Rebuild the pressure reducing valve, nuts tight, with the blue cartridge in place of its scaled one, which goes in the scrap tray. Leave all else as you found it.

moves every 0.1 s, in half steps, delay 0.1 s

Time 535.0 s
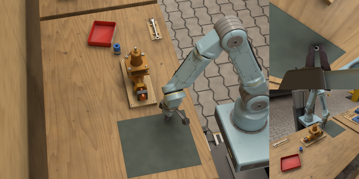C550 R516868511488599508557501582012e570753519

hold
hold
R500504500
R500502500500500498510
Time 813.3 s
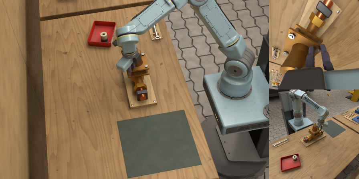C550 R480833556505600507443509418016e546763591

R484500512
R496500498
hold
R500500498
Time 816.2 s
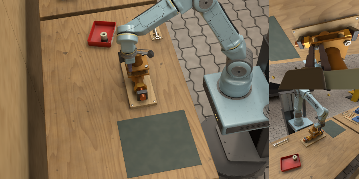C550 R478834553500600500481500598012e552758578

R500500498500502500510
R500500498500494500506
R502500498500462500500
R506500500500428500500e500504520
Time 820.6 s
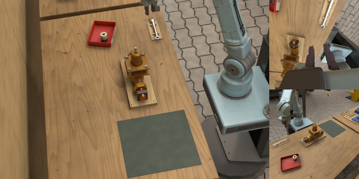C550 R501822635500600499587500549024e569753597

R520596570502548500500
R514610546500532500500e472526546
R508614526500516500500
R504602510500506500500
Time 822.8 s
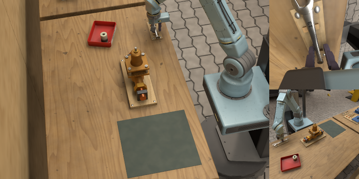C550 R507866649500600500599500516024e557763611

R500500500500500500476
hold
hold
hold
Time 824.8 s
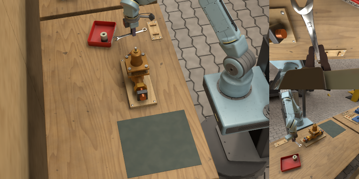C550 R478845620500600500447500585012e553765609

R444462446500392502500
R446464446500394502500
R448466446498394500500
R448468448498396500500e460530508
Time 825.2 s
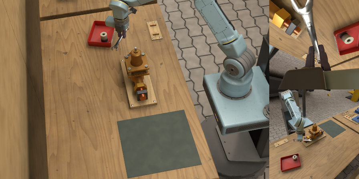C550 R466836608500600500402500519012e546769608

R448468448500396500500e456544524
R448470450500398500500e448556528
R452480456498410500500e450556518
R462490462498426500500e458540498
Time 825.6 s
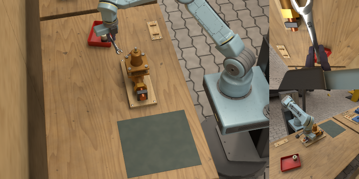C550 R457831598500600500411500454012e538777612

R478502476500452500500
R490512488500478500500
R498514500
R500510500
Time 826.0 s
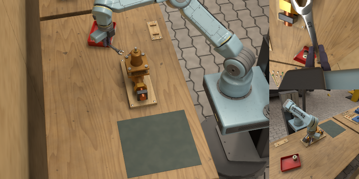C550 R452832594500600500429500429012e532783612

R500504500
R500502500
R500502500
hold
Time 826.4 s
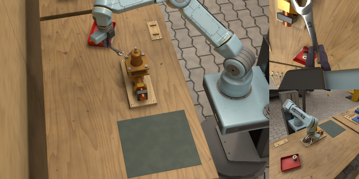C550 R452833594500600500429500430012e532783612

hold
R506502496
R512506494500502500500
R514506492
R514504492
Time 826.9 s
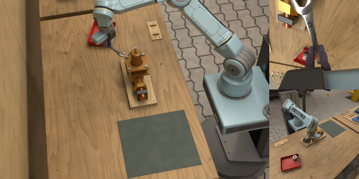C550 R454834593500600500428500430012e534782613

R514502490
R516500492
R516498490
R512498492
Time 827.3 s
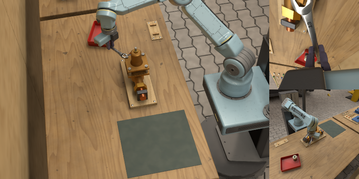C550 R457834591500600500428500430012e536780613

R508500496
hold
R500500500
hold
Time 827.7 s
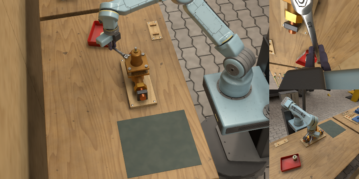C550 R459834590500600500428500430012e537779614

R502500502500504500500
R516500512500526500500
R534498522500550500500
R544498524500562500500e542476520
R546498518500562498500
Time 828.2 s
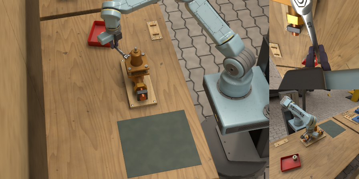C550 R463834593499600500413499450012e543776616

R550500514500562498500
R552500508500562498500
R552500502500562498500
R552500496500562498500e544470492
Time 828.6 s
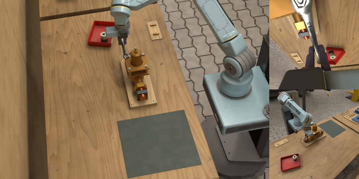C550 R472834596499600500401499488012e550770617

R552498490500562498500
R552500484500564498500
R550500478500564498500
R548500472498564498500
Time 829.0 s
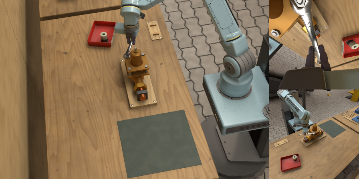C550 R482834595499600501406499534012e560763614

R546500466498564498500
R542502460498564496500e526476464
R538502456498564496500e520478464
R532502454498560498500e518480462
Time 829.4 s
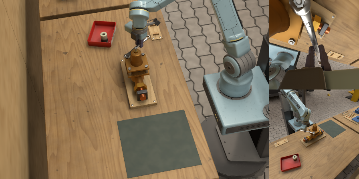C550 R491834588499600501435499576013e568756604

R522502466498540498500
hold
R508500488
hold
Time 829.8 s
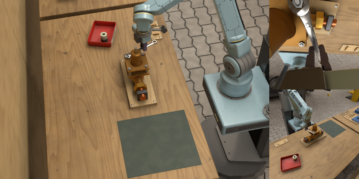C550 R494834584498600501453498588013e569754601

R508500490498502498500
R502500498498490498500
R500500508498478496500
R504500518498482498500
R512498522
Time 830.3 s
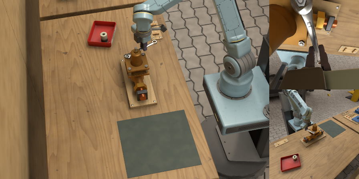C550 R494834586500600500444500583012e569755603

R518496520
R516496518
R510498512
hold
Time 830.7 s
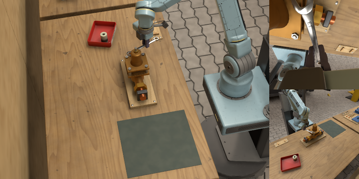C550 R497833590500600500443500582012e573754602

hold
hold
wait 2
R498500500
R498500502
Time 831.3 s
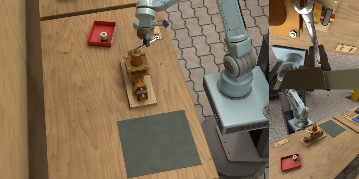C550 R497833590500600500443500582012e573754603

hold
hold
hold
R500476498
R500446498
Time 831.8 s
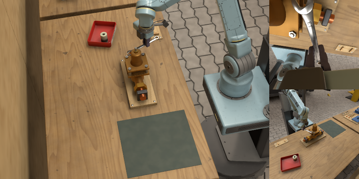C550 R497833590500600500443500582012e573753602

R506414494500502500500
R516398488500504500500e538480460
R536402472500508500500
R554422458500514500500
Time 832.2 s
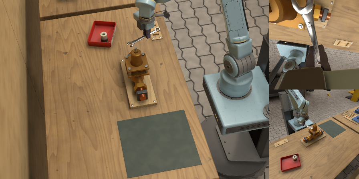C550 R500814588499600500445499584012e582749592

R562460448500516500500
R562498446500516498500
R560522450500516498500e547498382
R558554454500516500500e542504412
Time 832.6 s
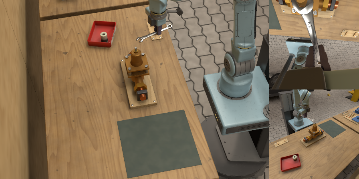C550 R513808578500600500456500590012e594746564

R552584460498514500500e532506442
R532596476
R516586488500504500500
R504560498
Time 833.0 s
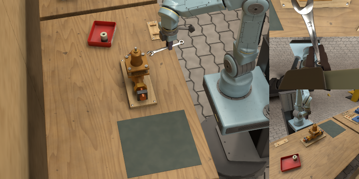C550 R522826570500600500463500593012e597746559

R500530498
R500514500
R500508500
hold
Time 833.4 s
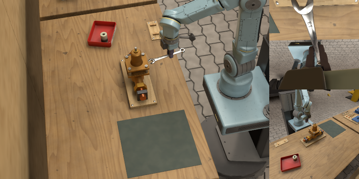C550 R523832570500600500464500593012e596746562

R500502500
hold
hold
hold
R494502498500500502500
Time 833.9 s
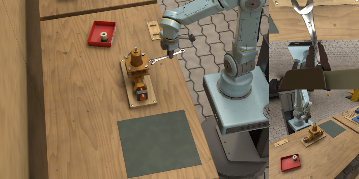C550 R523833570500600500464500593012e596746563

R486506494
R484506490500500502500
R486502490
R486500488
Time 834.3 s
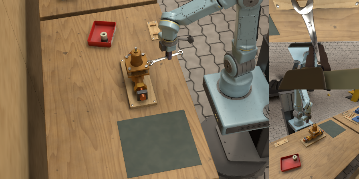C550 R520834569498600500464500593012e593746568

R486500490
R480500488
R474500486
R488500494
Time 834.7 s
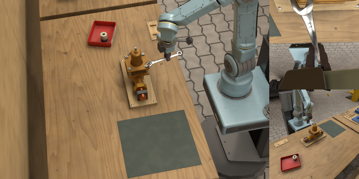C550 R517834566499600500463500593012e590746574

hold
hold
hold
R502500480500526502500
